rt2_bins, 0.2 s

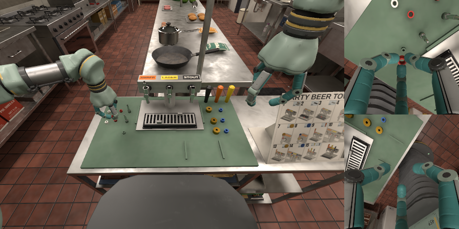R 377 -227 1147, 0 0 -100, -100 -3 0, 45, tips 0 -31 147, 26 15 146, -26 15 146. L 507 262 926, 0 0 -100, 98 -20 0, 11, tips 0 14 146, 11 -7 146, -12 -7 146. Base. Head 0 48. Camera 104 0 1383, 67 0 -74, 0 -100 0

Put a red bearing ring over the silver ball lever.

0 128 128 128 128 128 128 174 128 128 128 128 128 128 128 128 128 138 113 158 128 128 128 255 128 128 128 128 128 128 128 128 128 128 128 128 128 128
